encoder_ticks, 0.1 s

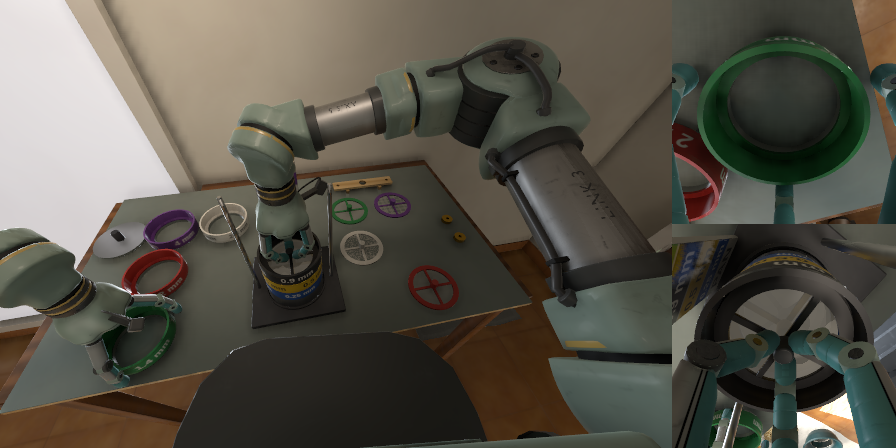R joints 108 3 -102 100 -101 91 56, 405 73 140, 0 0 -100, -98 -19 0, 10, tips 0 -13 146, 10 7 146, -11 8 146. L joints 102 85 -113 138 -128 98 -145, 292 375 47, 0 0 -100, -98 -19 0, 138, tips 0 77 147, 67 -38 147, -67 -38 147. Torso joints 324. Base. Head -3 47. Camera 104 -2 538, 68 -4 -73, -6 -100 0
3273,2078,892,3188,893,3087,2685,10,0,-13,146,10,7,146,-11,8,146,3203,3010,765,3621,592,3163,400,138,0,77,147,67,-38,147,-67,-38,147,324,0,0,2048,2011,2580

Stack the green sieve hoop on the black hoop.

3254,2074,878,3187,881,3074,2692,0,1,5,136,-11,-4,132,11,-6,130,3203,3009,765,3617,594,3162,397,137,0,77,147,67,-38,147,-67,-38,147,323,0,0,2048,2011,2580
